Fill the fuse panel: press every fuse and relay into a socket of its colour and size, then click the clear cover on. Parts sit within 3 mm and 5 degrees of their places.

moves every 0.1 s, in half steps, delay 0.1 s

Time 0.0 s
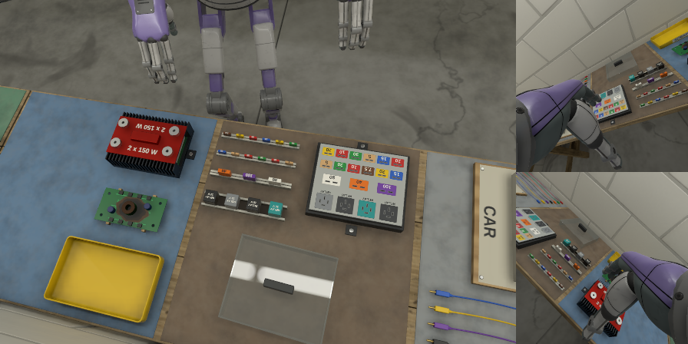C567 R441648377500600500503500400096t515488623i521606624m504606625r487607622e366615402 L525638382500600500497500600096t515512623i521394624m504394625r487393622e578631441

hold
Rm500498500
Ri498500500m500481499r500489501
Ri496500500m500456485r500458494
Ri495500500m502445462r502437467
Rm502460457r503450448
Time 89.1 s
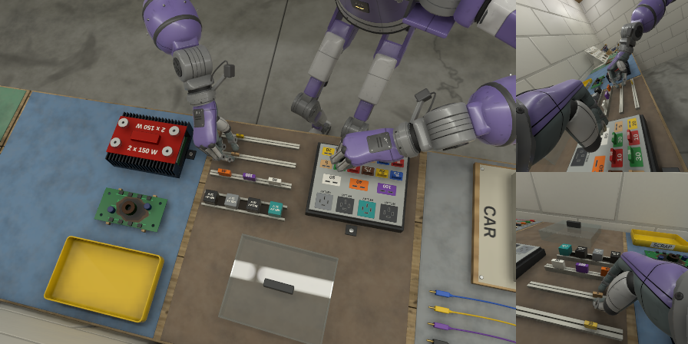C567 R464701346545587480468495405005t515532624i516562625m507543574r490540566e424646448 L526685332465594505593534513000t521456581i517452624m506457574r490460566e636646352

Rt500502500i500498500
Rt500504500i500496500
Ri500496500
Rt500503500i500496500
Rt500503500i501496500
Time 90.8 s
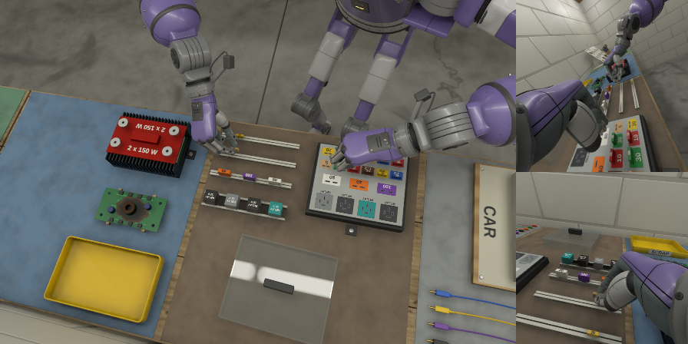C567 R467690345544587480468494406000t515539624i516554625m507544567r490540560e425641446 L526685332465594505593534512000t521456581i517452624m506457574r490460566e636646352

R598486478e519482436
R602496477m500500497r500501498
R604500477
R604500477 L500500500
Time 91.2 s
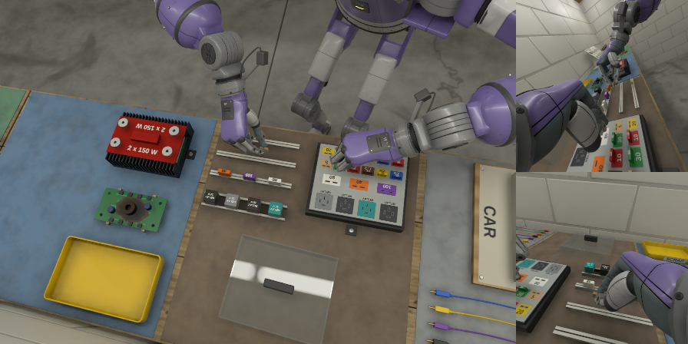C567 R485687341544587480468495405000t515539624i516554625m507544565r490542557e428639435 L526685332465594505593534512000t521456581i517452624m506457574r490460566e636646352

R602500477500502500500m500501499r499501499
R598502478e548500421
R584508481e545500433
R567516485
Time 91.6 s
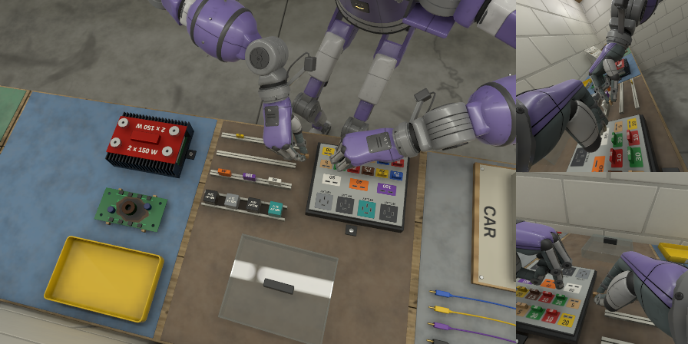C567 R508687336544587480467495406000t515539624i516554625m507545563r489543556e437640418 L526685332465594505593534512000t521456581i517452624m506457574r490460566e636646352

R541524492
R516524496
hold
R498506500
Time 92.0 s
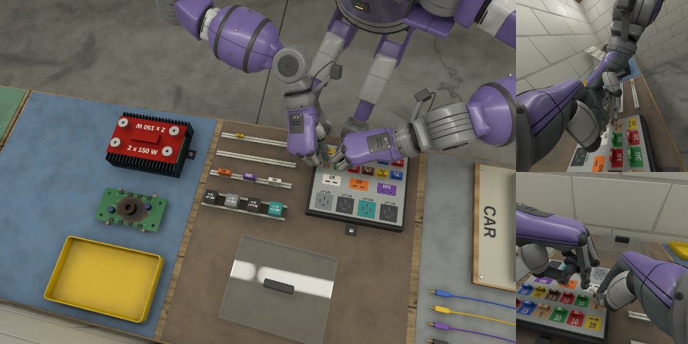C567 R517692334544587480467495406000t515539624i516554625m507545563r489543556e442643410 L526685332465594505593534512000t521456581i517452624m506457574r490460566e636646352

hold
hold
R500500500502504496500 L488508503
R500502502503506494500 L476516505
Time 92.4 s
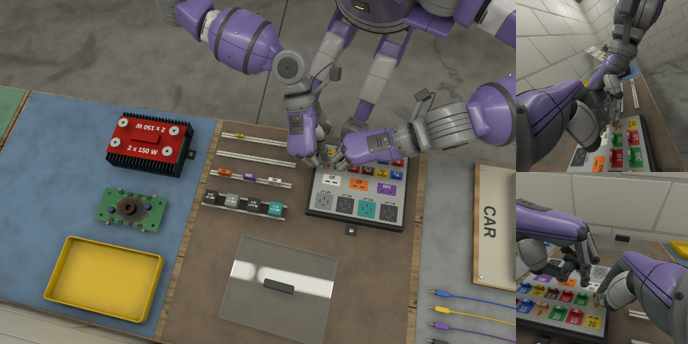C567 R517693334544587480467495406000t515539624i516554625m507545563r489543556e442643410 L526685332465594505593534512000t521456581i517452624m506457574r490460566e636646352

L477518506
R500504500 L482518504
R500504500 L492516503
R500504500 L498514500
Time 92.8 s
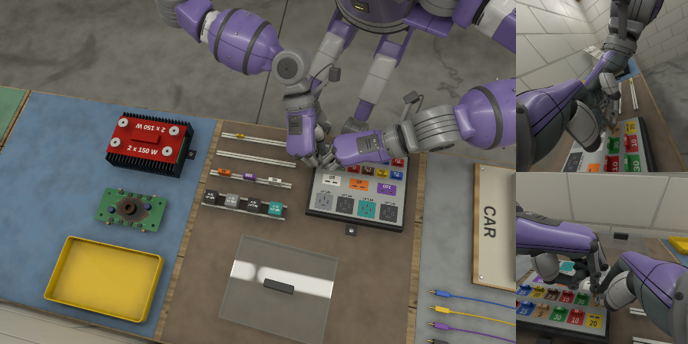C567 R517693334546586480464497407000t515539624i516554625m507545563r489543556e442644410 L521690333465594505593534512000t521456581i517452624m506457574r490460566e632647349

R500504500 L498516500
R500506500 L500518500i499497501
L500520502
R500504500 L500526502
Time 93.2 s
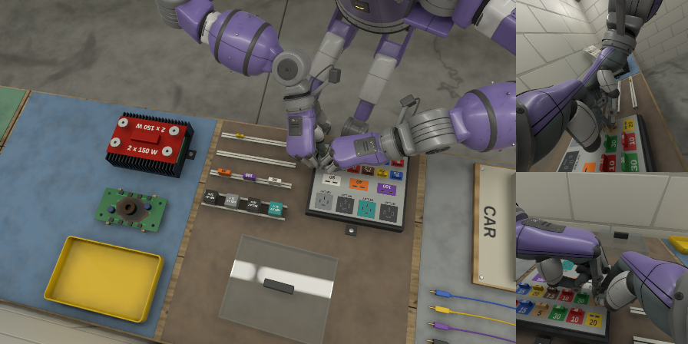C567 R517694334546586480464497407000t515539624i516555625m507545563r489543556e442645410 L521691333464593505593535512000t521456581i517451624m506457574r490460566e632647349

R500506498 L500532502
R500506498 L500538502i500498501
R502504500 L500536504
Li500501500
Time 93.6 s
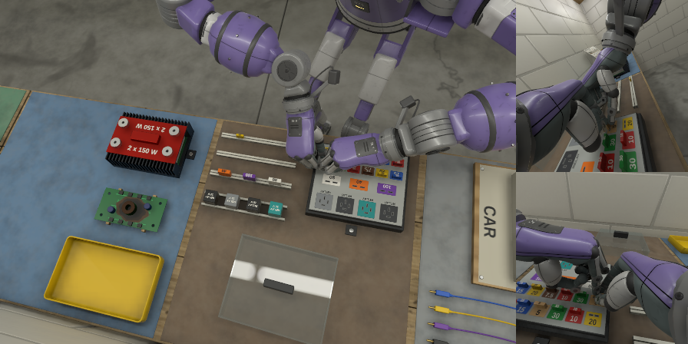C567 R517695334546587480464497407000t515540623i516555625m507545563r489543556e442645410 L521693333463593504592536512000t521456581i517449625m506457574r490460566e632648349

R502500498 Li501504499
Rt502507498
Li501504499
Rt502505498i501492497 L502528502
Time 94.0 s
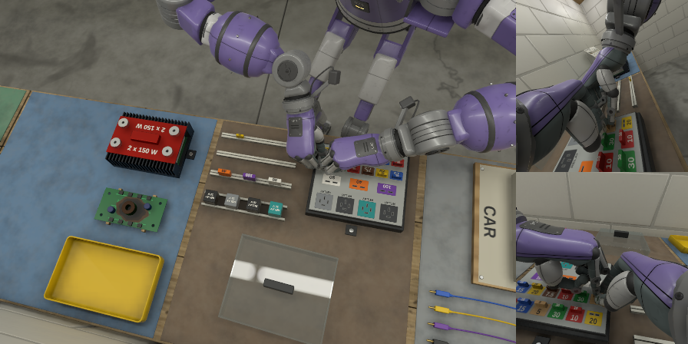C567 R517695334546586480464497407000t515539623i516555625m507545563r489543556e442646410 L521693333463593504592536513000t521456581i517451625m506457574r490460566e632648349

Rt502502499i501495498m500500501r500500501 L504528502
Rt502501500m500500502r501500502 L506528501i500502499
Rt502503499m500499503 L506528501
Rt501504499i501493498r500499502 Li500502499
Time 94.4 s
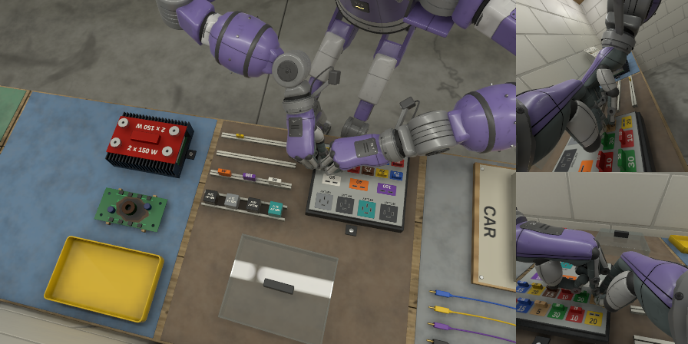C567 R517695334546586480464497407000t515538624i516555625m507545564r490543557e442646410 L521693333463593504592536512000t521456581i517451625m506457574r490460566e632648349

Rt501505499m499500500
Rt501506498i501491497r500500499
Rt501503499i501495498
Rt501502500i501497499r500501500 L504524500
Rt500501500i500499500r500500501 L502510500
Rt500499500i500501500 L500496500
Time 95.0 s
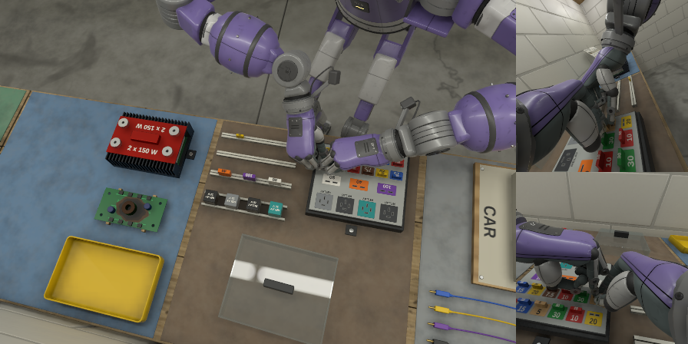C567 R517695334546586480464497407000t515538624i516555625m506545565r490542557e442646410 L521693333463593504592536512000t521456581i517451625m506457574r490460566e632648349

R500498498t500499500 L504482500
R498492500t500498500i499502500 L508470499i500501500
R487482507t500498500i499503500 L508474499
R469476515t500496500i499504500 L506486497
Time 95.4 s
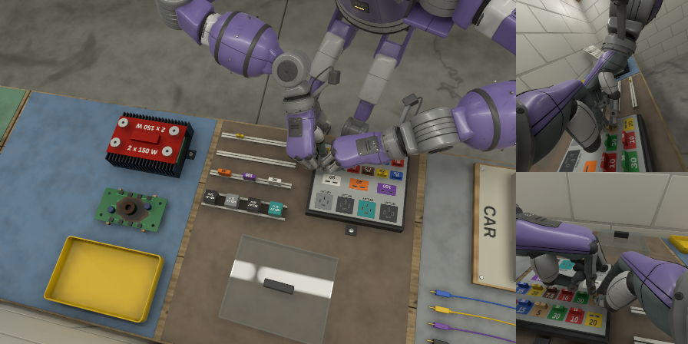C567 R517694334546586480465497407000t515536624i516556625m506545565r490542558e442645410 L522690333465594505593534512000t521456580i518455624m506457574r490460566e633647350

R441482528t500497500i499504500m500500502r500499504 L506490497i500498501
R418494539500498502500m500501504r500499505 L506488501
R402500546t500499500i500502500m500499506r500499505e444492596 L509488507
R399502549498496502500t500499500m500499505r500499504e451490604 L511490511
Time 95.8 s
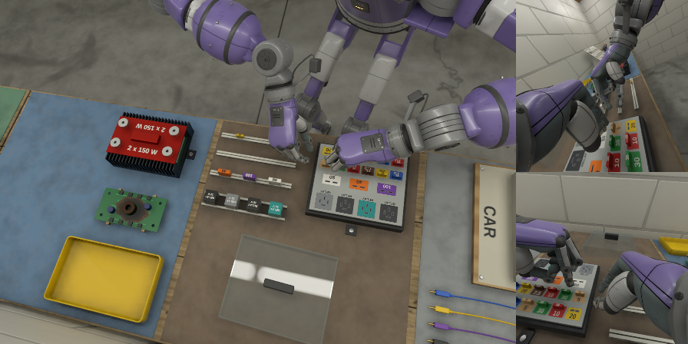C567 R503691341545587480465497406005t515533624i515561625m506545568r490541562e431642427 L524686333465594505593534512000t521456581i518453624m506457574r490460566e635647351

R401502549m500500502e461496603 L512494515
R397502549498496502500m500500502e469496606 L510496517e513494507
R399506549m500500502r500500501e477496603 L508500517
R406512544 L506500515
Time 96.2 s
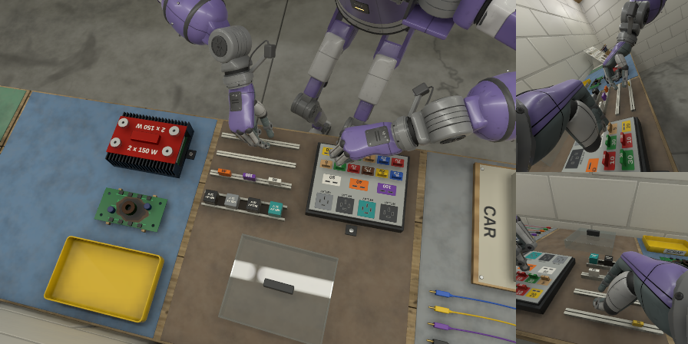C567 R480691351545587479468494406005t515532624i516562625m506544572r490540565e424641449 L526685336465594505593534512000t521456581i518452625m506457574r490460566e637646354

R431532533m500500502 L507504513
R456542521 L505500512
R481542510 L505502508
R494532503 L503502508
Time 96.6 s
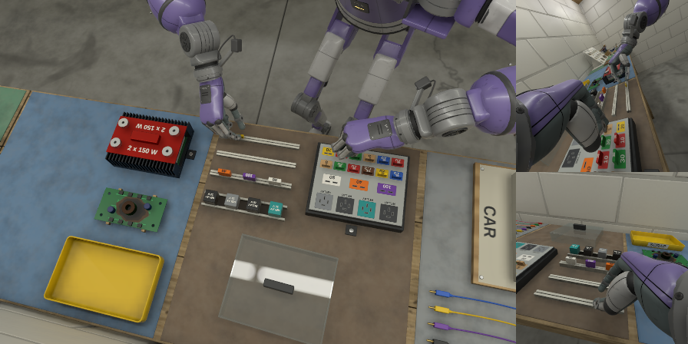C567 R467698358545587480468495406005t515532624i516562625m506544574r490540566e423645458 L527685339465594505593534512000t521456581i518452625m506457574r490460566e639647355

R500516500 L502500504
hold
R500502500 L500500500
hold
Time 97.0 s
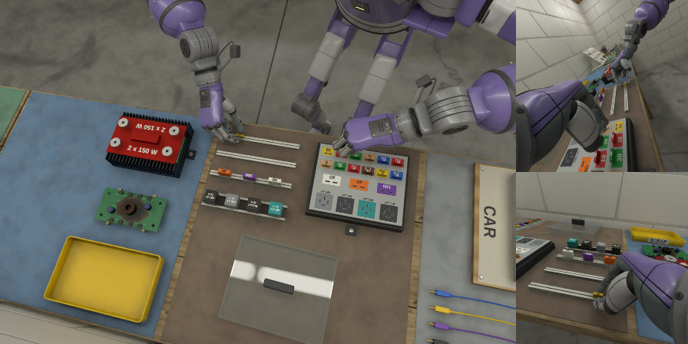C567 R467701358545587480468495406005t515532624i516562625m506544574r490540566e423646458 L528686340465594505593534512000t521456581i518452625m506457574r490460566e639647355

hold
hold
R498498498500498500500
R496498498500496500500
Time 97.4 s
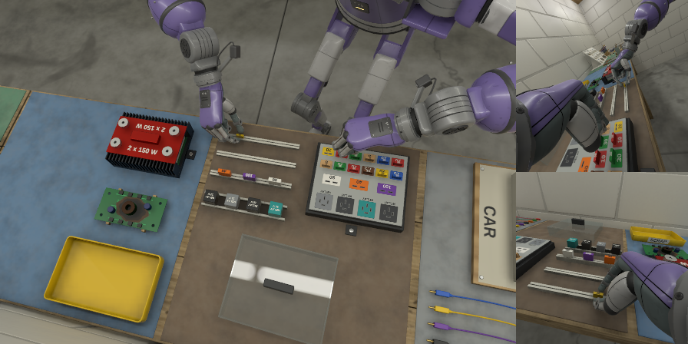C567 R467701358545587480468495405005t515532624i516562625m506544574r490540566e423646458 L527686340465594505593534512000t521456581i518452625m506457574r490460566e639647355

hold
hold
hold
Rt500504500i500496500
hold
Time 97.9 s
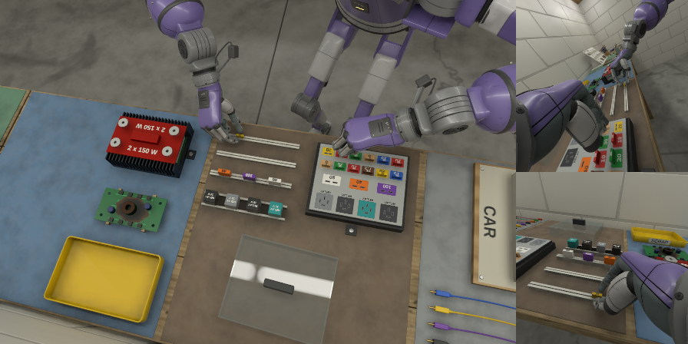C567 R467701358545587481469495405005t515532624i516561625m506544574r490540566e423645458 L527686340465594505593534512000t521456581i518452625m506457574r490460566e639647355

Rt500504500i500495500
Rt500504500i501495500
Ri501495500
Rt500504500i501495500
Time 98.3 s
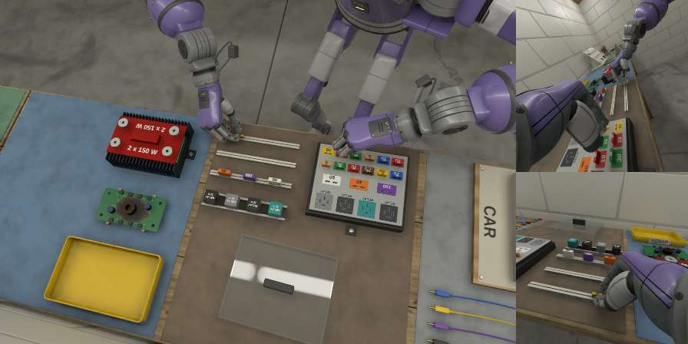C567 R467701358545587481469495405000t515537624i516556626m506544574r490540566e423645458 L527686340465594505593534512000t521456581i518452625m506457574r490460566e639647355

Rt500502499i500497499
Rt501506498i501493497m500500498r500500498
Rt501510496i501490495m500500497r500500497
Rm500500497r500500497
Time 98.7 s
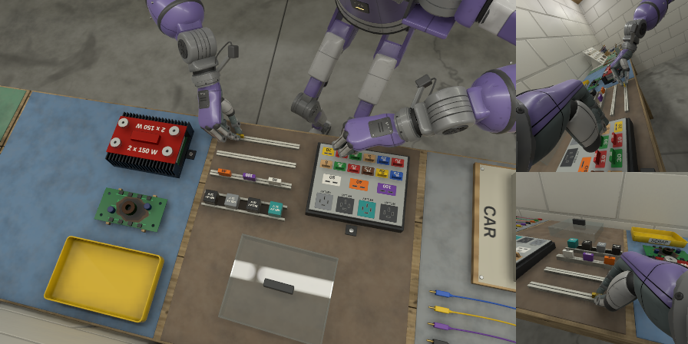C567 R467701358545587481469495405000t515538624i516554625m506544573r490540565e423645458 L527686340465594505593534512000t521456581i518452625m506457574r490460566e639647355

R500494500t501510497i502491497m500500497r500500497
R500482500m500500497r500500497
R504462500i502490497m500500497r500500497
R510444497m500500497r500500497
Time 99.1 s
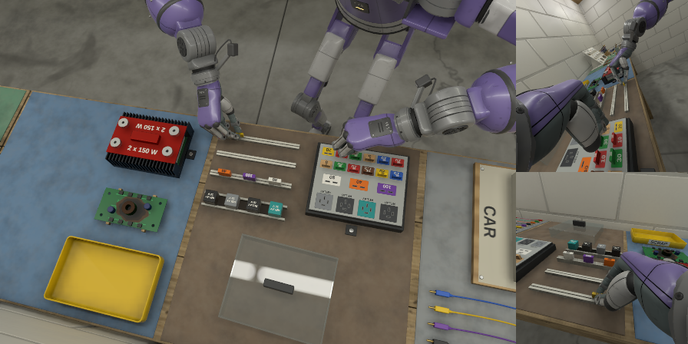C567 R467697358545587481469495405000t515539624i517554626m506544569r490540560e423644459 L527686340465594505593534512000t521456581i518452625m506457574r490460566e639647355

R531442491e506468481
R566456479m500500497r500501497
R589476470
R599492467m500500497
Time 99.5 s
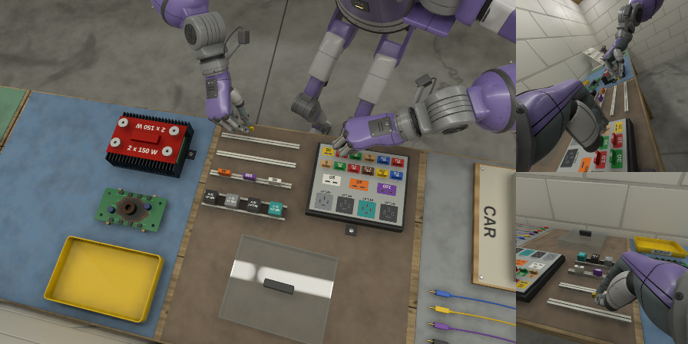C567 R479687354545587481469495405000t515539624i517554626m506544566r490541557e424639450 L527686340465594505593534512000t521456581i518452625m506457574r490460566e639647355

R601498469500502500500r500501499e520496407
R601500469e528494403
R601500467t502509497m500501499r500502499e538500403
R603500467e544502403
